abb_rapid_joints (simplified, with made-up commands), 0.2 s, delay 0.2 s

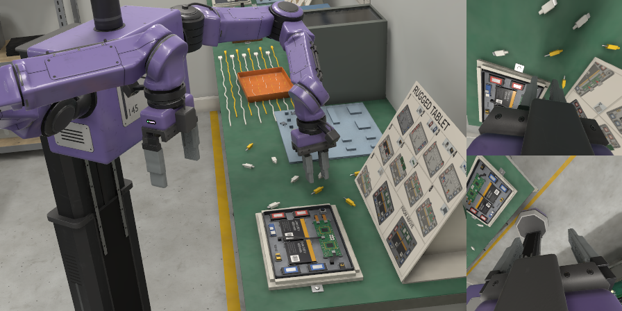R joints 154 66 48 128 -26 -110 89, 370 -248 333, 0 0 -100, 0 -100 0, 94. L joints 77 61 83 119 45 90 -11, 433 219 80, 7 0 -100, 70 71 5, 28. Torso joints 812. Base. Camera 1003 -1065 882, -47 75 -46, 87 49 -8
T_ROB_R: MoveAbsJ [153.7,65.9,47.7,128.3,-25.7,-110.4,89.1], v10, fine, tool0;
T_ROB_R: g_MoveTo 94.0;
T_ROB_L: MoveAbsJ [77.3,61.0,83.2,119.2,45.1,90.2,-10.5], v10, fine, tool0;
T_ROB_L: g_MoveTo 28.0;
Set_torso [812.3];
Set_base [0.0,0.0,0.0];

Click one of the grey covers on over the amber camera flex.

T_ROB_R: MoveAbsJ [153.7,65.9,47.6,128.4,-25.7,-110.4,89.1], v10, fine, tool0;
T_ROB_L: MoveAbsJ [75.6,90.7,80.1,132.7,43.8,79.6,-7.1], v600, fine, tool0;
Set_base [0.0,0.1,0.0];
